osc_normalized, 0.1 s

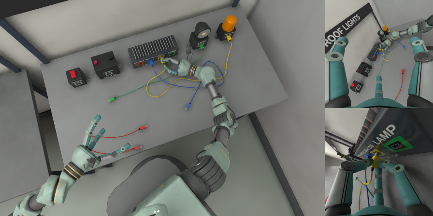R 577 -483 30, 86 46 -21, -17 -13 -98, 6, tips 0 -23 146, 5 1 146, -5 1 146. L 369 -41 362, 24 -95 -20, -97 -24 -1, 142, tips 0 82 147, 71 -41 147, -71 -41 147. Base. Camera 171 -110 1129, 19 -17 -97, -63 -78 2

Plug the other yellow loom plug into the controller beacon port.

[0.010, -0.003, 0.001, 0.000, 0.000, 0.000, 0.67, 0.000, 0.000, 0.000, 0.000, 0.000, 0.000, 0.000, 0.000, 0.000, -0.002, 0.000, 0.001, 0.000, 0.000, 0.000, -1.00, 0.000, 0.000, 0.000, 0.000, 0.000, 0.000, 0.000, 0.000, 0.000, 0.000, 0.000, 0.000]
